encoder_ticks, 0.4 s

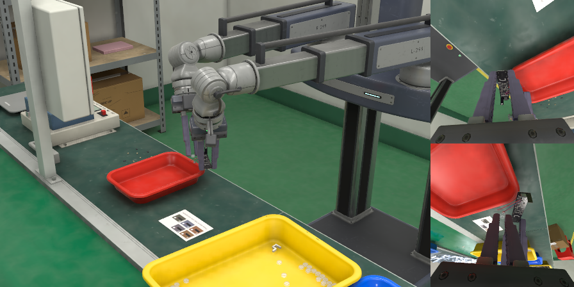R joints -2 92 78 26 -75 -62, 679 -51 92, 24 43 -87, -87 50 1, 9. L joints -9 121 150 17 -97 -109, 671 -2 72, -17 -26 -95, 87 -50 -2, 20. Torso joints 560. Camera 1424 956 696, -57 -70 -42, -77 63 -1
2030,92,78,2346,1192,1345,9,1941,121,150,2239,940,805,20,560

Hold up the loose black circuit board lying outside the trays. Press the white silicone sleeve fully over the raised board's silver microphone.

2014,93,80,2325,1192,1365,0,1942,121,150,2240,940,805,0,560
